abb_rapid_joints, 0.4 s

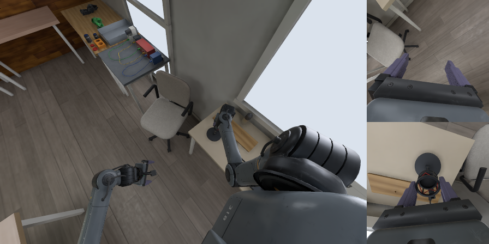R joints -2 -5 49 92 28 -86 0, 251 -524 175, 0 0 -100, 97 23 0, 57. L joints 40 18 -64 82 -74 -32 164, 400 3 248, -8 -30 -95, -53 82 -22, 94. Torso joints 733. Base. Camera 199 -49 1046, 28 -35 -89, -78 -62 0
T_ROB_R: MoveAbsJ [-2.2,-5.4,48.8,92.3,27.9,-86.2,0.0], vmax, fine, tool0;
T_ROB_R: g_MoveTo 56.8;
T_ROB_L: MoveAbsJ [39.6,18.4,-63.5,82.0,-74.4,-31.7,164.0], vmax, fine, tool0;
T_ROB_L: g_MoveTo 94.0;
Set_torso [733.5];
Set_base [0.0,0.0,0.0];

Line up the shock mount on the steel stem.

T_ROB_R: MoveAbsJ [0.4,-4.8,47.5,89.9,45.9,-85.0,21.1], vmax, fine, tool0;
T_ROB_R: g_MoveTo 45.5;
T_ROB_L: MoveAbsJ [39.6,18.4,-63.6,82.1,-74.4,-31.7,164.0], vmax, fine, tool0;
Set_base [-0.1,-0.1,0.0];
